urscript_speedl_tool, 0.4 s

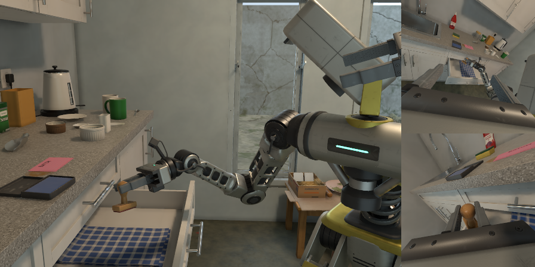R -207 355 900, -81 18 -57, -54 19 82, 29. L 250 28 615, -85 32 42, 36 -24 90, 110. Camera 613, 0 22 97, 100 -1 0

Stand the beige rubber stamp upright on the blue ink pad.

speedl(in_tool([0.181, -0.121, 0.086, 0.30, -0.02, -0.08]), a=5) # right
rq_move(210) # right
speedl(in_tool([0.000, 0.000, 0.000, 0.00, 0.00, 0.00]), a=5) # left
rq_move(0) # left
